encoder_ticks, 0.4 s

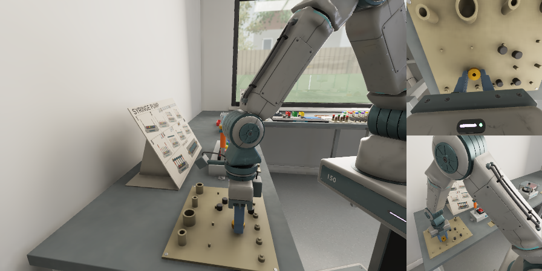R joints -13 37 -8 111 8 33 19, 532 57 24, -1 0 -100, -34 -94 1, 29. Torso joints 492. Camera 679 421 338, -17 -95 -26, -98 18 -1
1901,2471,1961,3309,2144,2425,2269,29,492

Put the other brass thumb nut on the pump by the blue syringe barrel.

1927,2445,1969,3320,2126,2438,2218,19,492
